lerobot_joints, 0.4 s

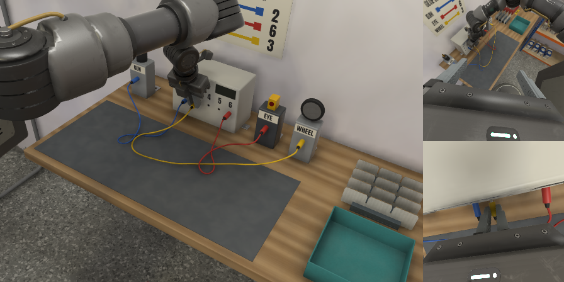R joints 92 25 -124 80 -48 -12 -26, 662 -262 930, 37 -4 -93, -13 -99 0, 13. L joints 124 27 -62 143 -64 7 -28, 332 3 1368, 30 -69 -66, -95 -30 -12, 110. Torso joints 839. Base. Camera -284 -674 1618, 73 27 -63, 39 -92 6
{"right_j1.pos": 92.2, "right_j2.pos": 25.0, "right_j3.pos": -124.3, "right_j4.pos": 80.3, "right_j5.pos": -47.7, "right_j6.pos": -12.1, "right_j7.pos": -26.2, "right_grip.pos": 11, "left_j1.pos": 124.2, "left_j2.pos": 27.1, "left_j3.pos": -62.2, "left_j4.pos": 143.1, "left_j5.pos": -64.3, "left_j6.pos": 7.3, "left_j7.pos": -27.7, "left_grip.pos": 100, "t1.pos": 839.3, "forward.pos": 0.0, "left.pos": 0.0, "turn_left.pos": 0.0}

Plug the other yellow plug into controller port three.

{"right_j1.pos": 90.5, "right_j2.pos": 24.0, "right_j3.pos": -121.9, "right_j4.pos": 74.7, "right_j5.pos": -48.5, "right_j6.pos": -10.5, "right_j7.pos": -29.8, "right_grip.pos": 0, "left_j1.pos": 123.8, "left_j2.pos": 27.2, "left_j3.pos": -62.4, "left_j4.pos": 142.4, "left_j5.pos": -64.4, "left_j6.pos": 7.3, "left_j7.pos": -28.7, "left_grip.pos": 100, "t1.pos": 838.2, "forward.pos": -0.1, "left.pos": 0.0, "turn_left.pos": 0.0}
